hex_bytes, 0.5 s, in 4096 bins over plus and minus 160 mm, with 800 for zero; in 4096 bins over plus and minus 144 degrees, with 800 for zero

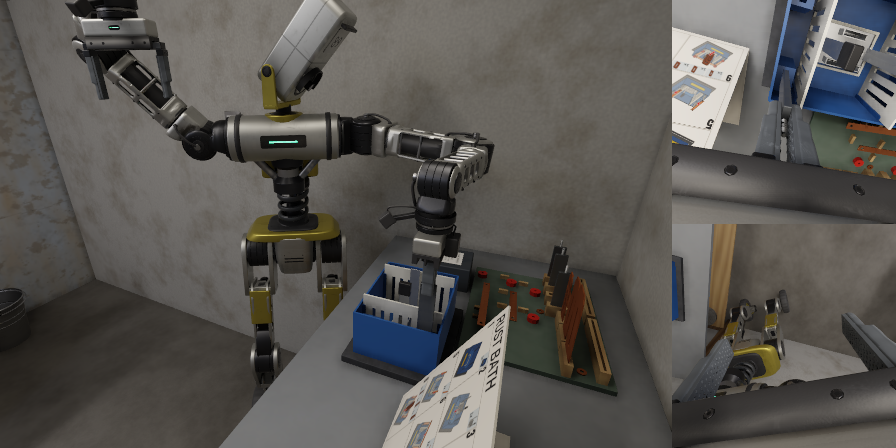R -384 36 738, 0 100 0, -100 0 -5, 110. L 168 384 587, 0 100 0, 43 0 90, 7. Base. Camera 601, -1 39 92, 100 2 0

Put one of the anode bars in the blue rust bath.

8008008008008008000007F5808A17800800800FF6800800800
